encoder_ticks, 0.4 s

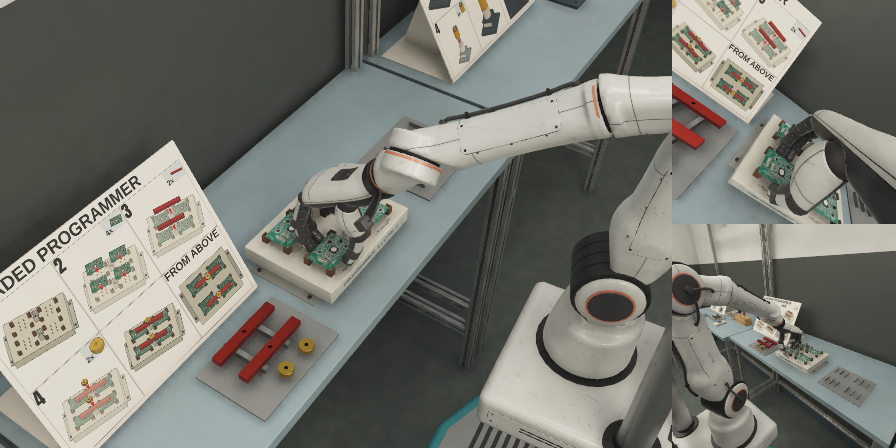R joints -17 -16 134 -36 33 33, 507 103 58, 1 0 -100, 100 -9 1, 49, tips 21 30 176, 34 101 178, 9 100 178, -14 58 87, -31 57 79. Torso joints 396. Base. Camera 20 961 1121, 34 -61 -71, -88 -48 0
1860,1870,3571,1640,2426,2429,49,21,30,176,34,101,178,9,100,178,-14,58,87,-31,57,79,396,0,0,2048

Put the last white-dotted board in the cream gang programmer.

1860,1871,3571,1640,2425,2430,52,21,29,176,34,103,178,9,102,178,-15,58,87,-30,57,79,396,0,0,2048
